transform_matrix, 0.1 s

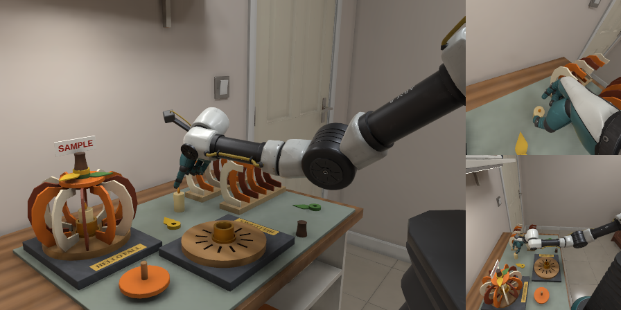R 587 -600 100, 43 6 -90, 14 -99 0, 27, tips 15 18 124, 15 76 125, 6 43 74, -10 40 66, -22 39 59. Base. Camera 279 320 422, 17 -95 -25, -98 -17 1
matrix: 0.893 0.140 0.429 0.587 0.126 -0.990 0.060 -0.600 0.433 0.000 -0.901 0.100; gripper: 0.027; thumb: 0.015 0.018 0.124; index: 0.015 0.076 0.125; middle: 0.006 0.043 0.074; ring: -0.010 0.040 0.066; little: -0.022 0.039 0.059
base: 0.000 0.000 0.000

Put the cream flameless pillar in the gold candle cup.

matrix: 0.892 0.131 0.432 0.587 0.121 -0.991 0.051 -0.601 0.435 0.007 -0.900 0.096; gripper: 0.026; thumb: 0.015 0.018 0.125; index: 0.015 0.075 0.126; ring: -0.010 0.041 0.066; little: -0.021 0.039 0.059
